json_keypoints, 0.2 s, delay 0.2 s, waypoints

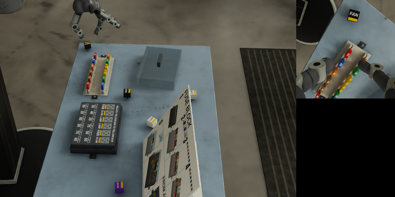R 382 91 997, 0 0 -100, 90 43 0, 45, tips 0 -36 175, 30 125 157, 0 33 178, -30 125 157. Camera 574 -1607 2027, 3 77 -64, 100 -4 0
{"arm": {"points": [381.6, 91.3, 1116.9, 352.3, 76.8, 996.9, 411.2, 105.0, 996.9], "thumb": [0.0, -35.6, 175.4], "index": [30.3, 124.7, 157.0], "middle": [0.0, 33.0, 178.2], "ring": [-30.3, 124.7, 157.0]}}

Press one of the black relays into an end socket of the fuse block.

{"arm": {"points": [376.3, 163.2, 1096.6, 345.4, 151.2, 976.6, 407.3, 174.4, 976.6], "thumb": [0.0, -36.1, 175.5], "index": [30.3, 124.0, 156.8], "middle": [0.0, 33.6, 178.1], "ring": [-30.3, 124.0, 156.8]}}
